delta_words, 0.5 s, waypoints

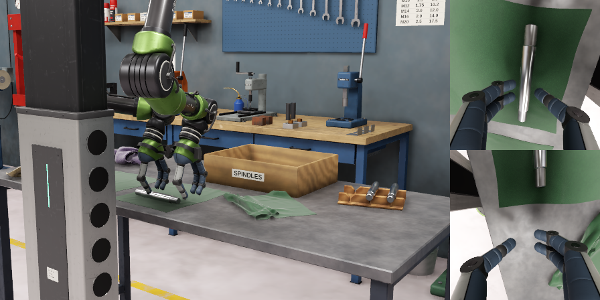R -97 394 1567, 6 100 7, 61 -9 79, 29, tips 0 -24 145, 12 23 147, -12 22 146. L -219 416 1711, 6 99 8, -61 11 -78, 30, tips 0 24 146, 12 -23 146, -12 -23 147. Base. Camera 458, 0 17 99, 100 0 0

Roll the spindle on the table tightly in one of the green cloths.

R left 53 down 19 away 30 tipnear 1 tipleft 1 open 1t500500500i500500500m500500500 L left 81 up 3 away 13 tipnear 2 tipleft 2 close 1t500500499i500500500m500500500
